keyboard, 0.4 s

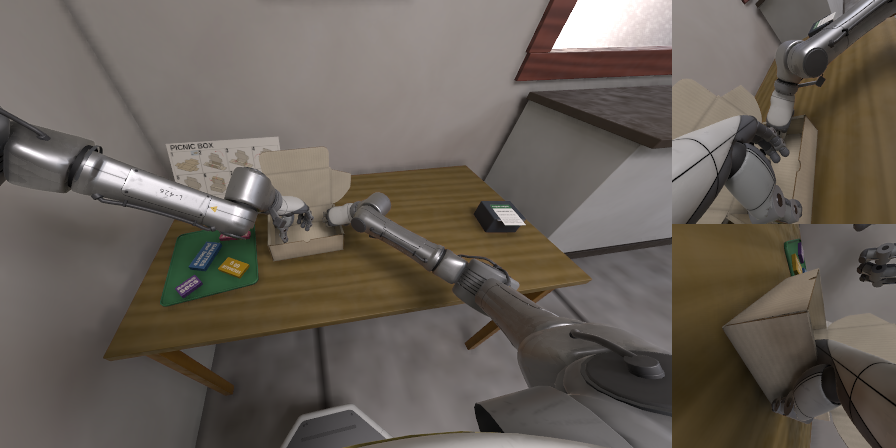R 2 617 638, -7 76 65, -99 1 -12, 8, tips 17 43 135, 24 67 133, 7 68 135, -11 68 131. L -119 487 459, -9 100 0, -63 -5 -77, 60, tips 12 -13 134, 25 -89 135, 6 -89 135, -12 -89 131. Base. Head -11 44. Camera 1445, 0 70 71, 100 0 0

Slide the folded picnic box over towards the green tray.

R> r9 w1 z12 thumb -2 -9 -1 index 0 9 1 middle 1 7 0 ring 0 8 0 L> x1
